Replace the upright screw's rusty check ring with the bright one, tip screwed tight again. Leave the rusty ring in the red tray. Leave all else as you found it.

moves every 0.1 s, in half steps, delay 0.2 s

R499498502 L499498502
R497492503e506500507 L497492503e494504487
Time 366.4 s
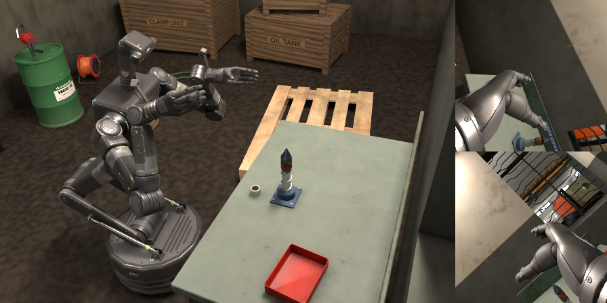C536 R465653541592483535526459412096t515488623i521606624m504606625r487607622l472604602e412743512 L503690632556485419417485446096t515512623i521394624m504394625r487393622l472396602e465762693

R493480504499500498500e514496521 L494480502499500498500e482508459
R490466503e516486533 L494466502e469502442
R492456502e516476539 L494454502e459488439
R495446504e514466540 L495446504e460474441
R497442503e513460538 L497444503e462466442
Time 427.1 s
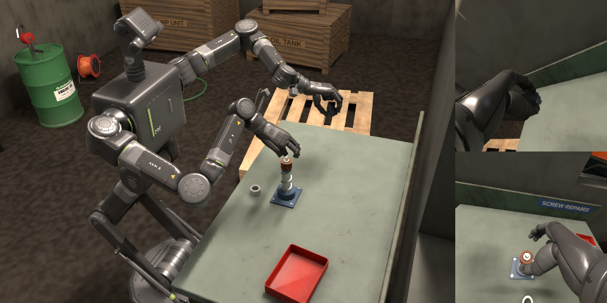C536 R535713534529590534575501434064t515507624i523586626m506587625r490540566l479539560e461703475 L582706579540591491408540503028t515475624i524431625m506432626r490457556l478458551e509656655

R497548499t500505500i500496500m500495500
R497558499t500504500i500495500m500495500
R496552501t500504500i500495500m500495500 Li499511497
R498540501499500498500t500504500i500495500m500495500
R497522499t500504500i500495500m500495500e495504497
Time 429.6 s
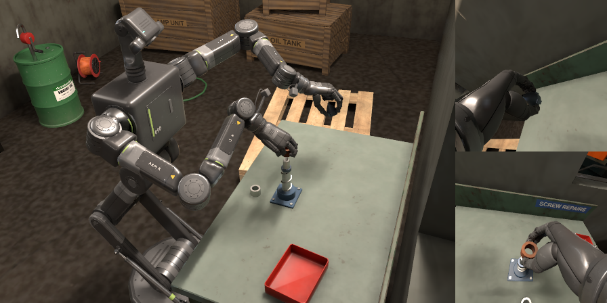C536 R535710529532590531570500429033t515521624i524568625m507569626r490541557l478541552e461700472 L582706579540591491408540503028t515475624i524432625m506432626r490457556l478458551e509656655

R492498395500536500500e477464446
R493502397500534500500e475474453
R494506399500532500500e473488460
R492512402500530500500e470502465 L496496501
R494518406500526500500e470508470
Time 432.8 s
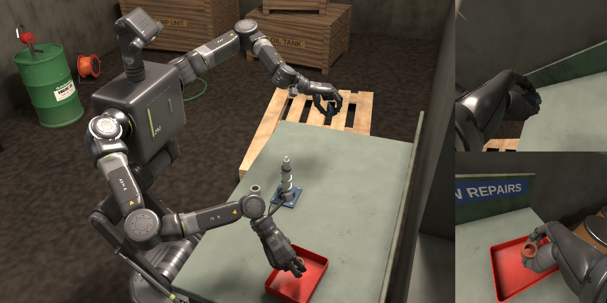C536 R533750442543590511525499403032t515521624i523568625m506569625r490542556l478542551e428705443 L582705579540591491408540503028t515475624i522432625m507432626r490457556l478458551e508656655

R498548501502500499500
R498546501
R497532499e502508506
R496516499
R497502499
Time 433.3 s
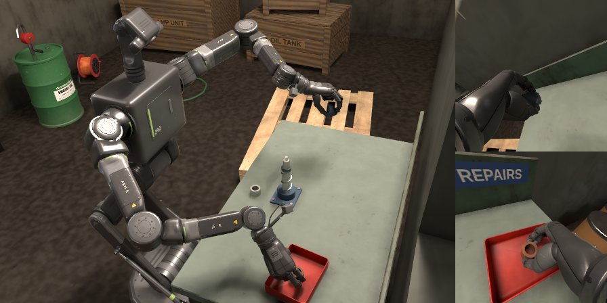C536 R533762442543590511525500403032t515521624i523568625m506569625r490542556l478542551e428710446 L582706579540591491408540503028t515475624i522432625m507432626r490457556l478458551e508656655

hold
hold
Rt502517496i499492498m500492497r500501500
R498496501t501506499i500497499m500497499
R498494501t500499500i500501500m500501500r500499500
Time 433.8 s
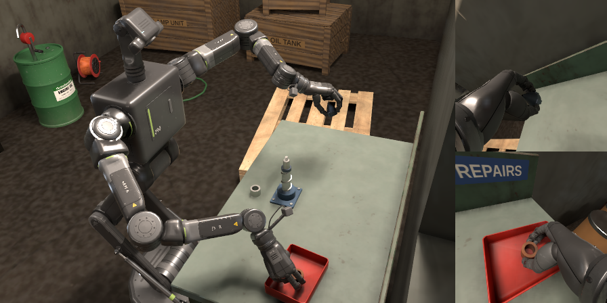C536 R533762442543590511525500403033t515521624i523568625m506569625r490542556l478542551e428710446 L582705579540591491408540503028t515475624i522432625m507432626r490457556l478458551e508656655

R497490499t500499500i500501500m500501500r500499500
R497478499t500499500i500502500m500502500
R496462501t500498500i500502500m500502500
R494442508t500495500i500507500m500506500r500500501l500499501
R492426521t500490500i500512500m500511500r500498503
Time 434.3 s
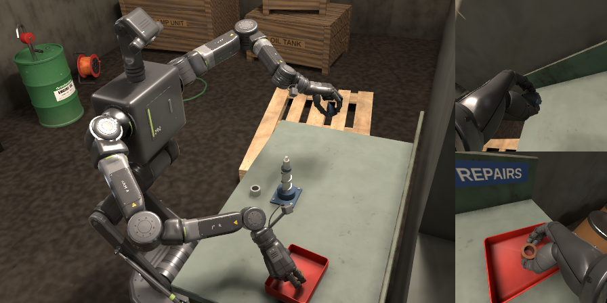C536 R533758442543589511525500403038t515518624i524571625m506572626r490542556l478542551e428709445 L582705579540591491408540503028t515475624i522432625m507432626r490457556l478458551e508656655

R486424548t500489500i500514500m500513500r500499506l501498505e505476490
R477434574t500493500r500499504l500499503
R472446591500498500500r500500503l501499505
R470460597500496500500r500500502l500499504
R467474602500494500500r500500502l501499504
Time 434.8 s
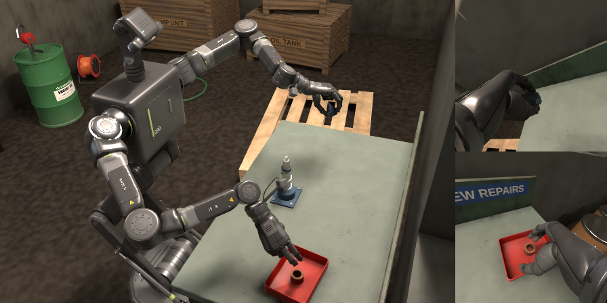C536 R529741456543589511525500403064t515507625i524586625m506586626r490540562l478540556e429705443 L582705579540591491408540503028t515475624i522432625m507432626r490457556l478458551e508656655

R466484605501494502500r500500502l500500502e523510520
R465490603501494502500r500500502e528510523
R466490605500492500500r500500502e532514528
R464494606500492500500e534518535
R463492604501492502500
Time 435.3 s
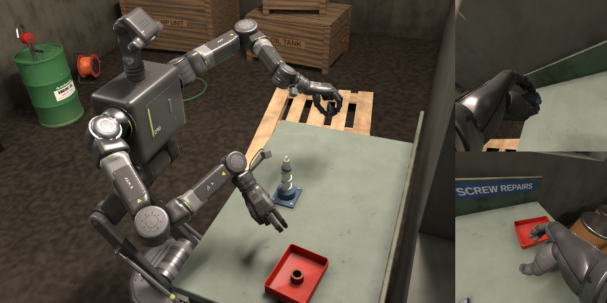C536 R520737483543590513530500405065t515507625i524586625m506586626r490540565l478539559e435708448 L582706579540591492408540503028t515475624i522432625m507432626r490457556l478458551e509656655

R463490604501494502500
R463492604501494502500
R465492603500492500500e543516558 Li500510497m498511496
R464492606500492500500e562472545
R464490606500492500500e585416538
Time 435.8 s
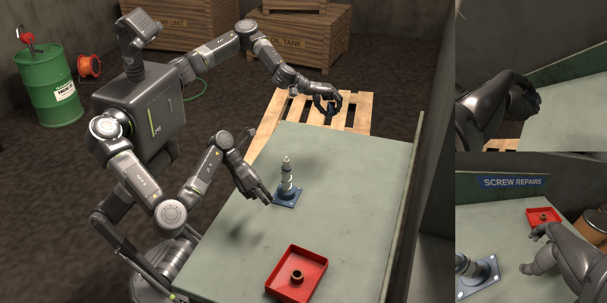C536 R511735511541590516536500407065t515507625i524586625m506586626r490540566l478539559e445713461 L582705579540591491408540503028t515475624i522432625m507432626r490457556l478458551e509656655

R465490601500492500500e590394545
R468498598501488502500e571424560
R474506592499482504500e547466563
R492520563499472504500e520486531
R511532528499466503500e500490494
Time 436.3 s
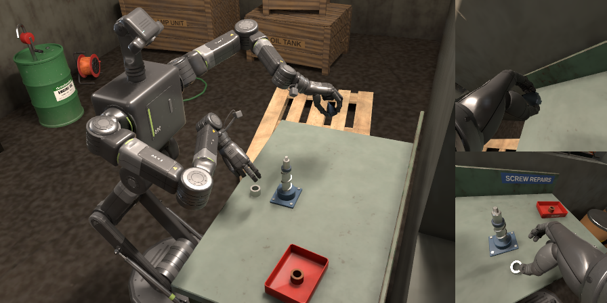C536 R503735539538590519546499411065t515507625i524586625m506586626r490540566l479539559e464696475 L582706579540591491408540503028t515475624i523432625m506432626r490457556l478458551e509656655

R519544500501466502500e487496471
R518546492501472502500e484502469
R513542489501482502500e487508479
R506532492e491510490
R499518496
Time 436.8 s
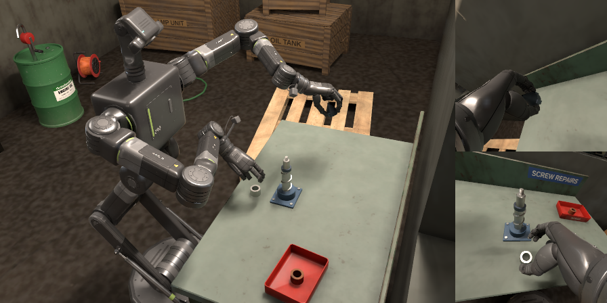C536 R507746542531591527567500425065t515507625i524586625m506586626r490540566l479539559e462695471 L582705579540591492408540503028t515475624i523432625m506432626r490457556l478458551e509656655

hold
hold
hold
hold
hold
hold
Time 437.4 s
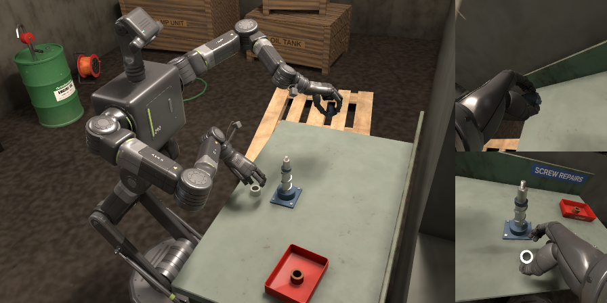C536 R507748541530591528567500426065t515507625i524586625m506586626r490540566l479539559e461696470 L582705579540591491408540503028t515475624i523432625m506432626r490457556l478458551e509655655

R499496498
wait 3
R496516499t500505500i500495500m501495500
R496534499
R496550499i500495500m500495500
R495556497t500504500i500495500m500495500e494526506
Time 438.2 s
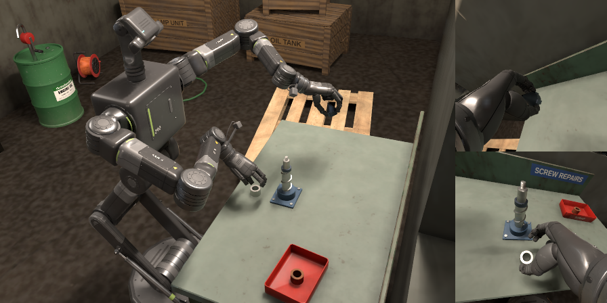C536 R507751541530591528567500426060t515509625i524584625m506584626r490540566l479539559e460698470 L582705579540591491408540503028t515475624i523432625m506432626r490457556l478458551e509655655

R495552497t500504500i500495500m500495500e494522506
R497538499t500504500i500495500m500494500e495516506
R498518501t500504500i500495500m500494500
R496506499t500504500i500495500m500494500
Rt500504500i500495500m500494500
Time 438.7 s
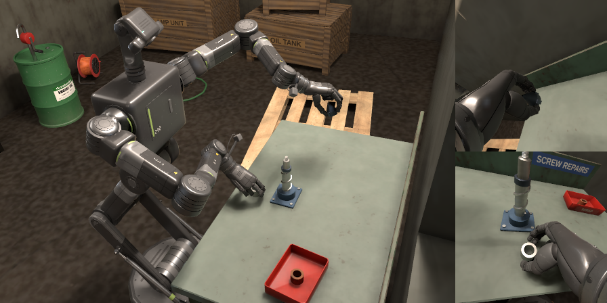C536 R507763541530591528567500426046t515515625i524576625m506575626r490540566l479539559e459703472 L582705579540591491408540503028t515475624i523432625m506432626r490457556l478458551e509656655

Rt500504500i500495500m500494500 Lt501478493m500510496
Rt500505500i500495500m500500499
Rt499500500i500495500
Rt500504499i500498499m500496499
Rt501512497i499494498m500492498r500500498l500500499
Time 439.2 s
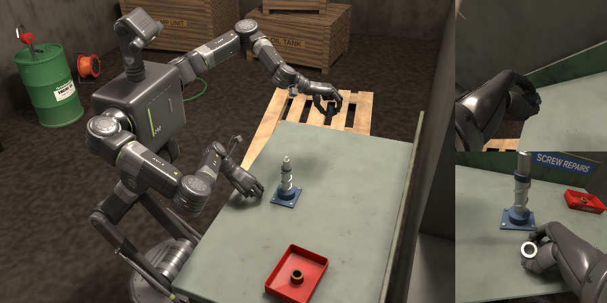C536 R507763541530591528567500426036t515519625i524569626m506570625r490540566l479539559e459703471 L582705579540591491408540503028t514475624i523432625m507432626r490457556l478458551e509656655

Rt502517497i499493498m500491498r500500497l501500497
hold
Rt501517497i499493499m499492498r500500497l501501497
R497494499i499492498r500500497
R499482498m499491497r500500497l500500498
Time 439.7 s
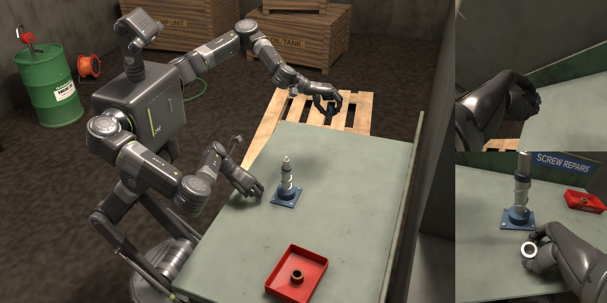C536 R507763541530591528567500426033t515520624i524568625m507568625r490540563l479539557e459703472 L582705579540591491408540503028t514475624i523432625m507432626r490457556l478458551e509656655

R501466497t501517496m500491497r500500497l500500498
R504446499t502518496i499492498l500500498
R506428498500498500500t502519496i499491498m500490497r500501498l500501498e512462492
R510414497t502521495i499490497m500489496l500501498e515450489
R511406495500496500500t502522494r499501498e513446489
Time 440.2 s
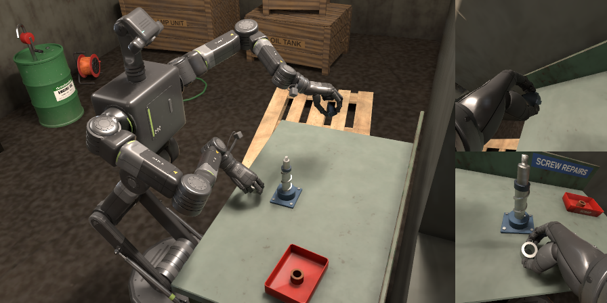C536 R508755541530591528567500426033t515520624i524568625m506568625r491540559l479540553e460699470 L582705579540591491408540503028t514475624i523432625m507432626r490457556l478458551e509656655

R515402495500494500500r499501499l500501499e511446488
R519400494499494498500t502522495l500501499e510444491
R519398494500494500500r500502499e510442491
R521398493500492500500e505442490
R525396492500492500500e503442491
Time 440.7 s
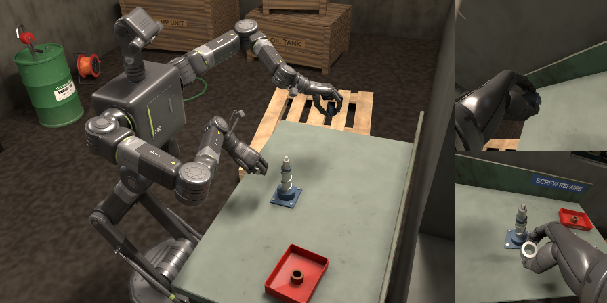C536 R512731540529591529570500429033t515520624i524568625m507568625r490541557l478542551e463684467 L582705579540591491408540503028t514475624i523432625m507432626r490457556l478458551e509656655

R532404490500494500500e503444495
R554430485500494500500e504460501 Lt503478494i499509498
R576462481e503478501
R578494480501498497500e505498509
R566512484e505508511
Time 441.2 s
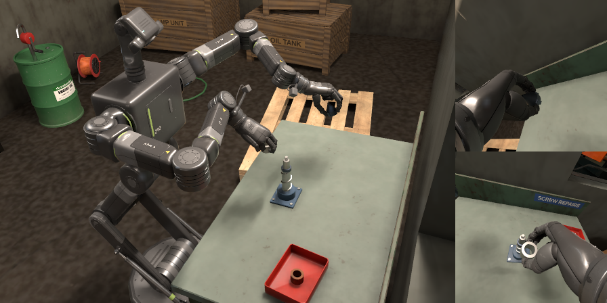C536 R523709537527592530575500433033t515520624i524568625m507568625r490543556l478542551e464672466 L582706579540591491408540503028t515475624i523432625m507432626r490457556l478458551e509656655

R539526490e505516509
R515526495
R499516498
hold
hold
